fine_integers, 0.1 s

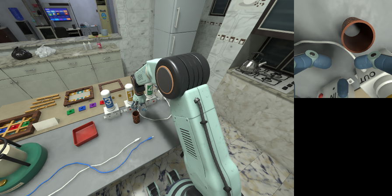R 513 14 116, 0 0 -100, 93 36 0, 38, tips 0 -27 133, 23 14 133, -24 13 132. Base. Camera 50 175 678, 66 -31 -68, -42 -91 0
51334,1421,11645,-17705,-25948,-23,3843,0,-2737,13262,2338,1361,13256,-2370,1338,13247,0,0,0

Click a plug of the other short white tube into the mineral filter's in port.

46000,3234,12145,-18608,-25326,112,3850,0,-2781,13247,2410,1429,13236,-2482,1388,13211,-19,-2,-1
